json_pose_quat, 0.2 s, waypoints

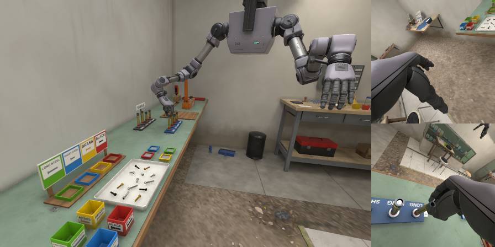R 378 -431 123, -1 -1 -100, 11 99 -1, 10, tips 14 35 124, 22 61 125, 5 60 125, -11 40 59, -27 38 54. L 593 425 354, 0 0 -100, -100 0 0, 96, tips 15 12 123, 26 -105 124, 5 -106 125, -16 -106 122, -40 -102 103. Base. Camera 1376 327 464, -81 -50 -31, -53 85 2
{"right": {"position": [0.378, -0.431, 0.123], "rotation": [0.003, -0.053, -0.999, 0.005], "gripper": 0.010, "thumb": [0.014, 0.035, 0.124], "index": [0.022, 0.061, 0.125], "middle": [0.005, 0.060, 0.125], "ring": [-0.011, 0.040, 0.059], "little": [-0.027, 0.038, 0.054]}, "left": {"position": [0.593, 0.425, 0.354], "rotation": [0.000, 0.707, -0.707, 0.001], "gripper": 0.096, "thumb": [0.015, 0.012, 0.123], "index": [0.026, -0.105, 0.124], "middle": [0.005, -0.106, 0.125], "ring": [-0.016, -0.106, 0.122], "little": [-0.040, -0.102, 0.103]}, "base": [0.000, 0.000, 0.000]}

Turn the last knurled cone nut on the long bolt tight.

{"right": {"position": [0.376, -0.431, 0.122], "rotation": [0.001, -0.297, -0.955, 0.000], "gripper": 0.000, "thumb": [0.017, 0.049, 0.119], "index": [0.021, 0.054, 0.123], "middle": [0.005, 0.052, 0.121], "ring": [-0.011, 0.041, 0.057], "little": [-0.027, 0.039, 0.052]}, "left": {"position": [0.592, 0.425, 0.353], "rotation": [0.000, 0.707, -0.707, 0.000]}}
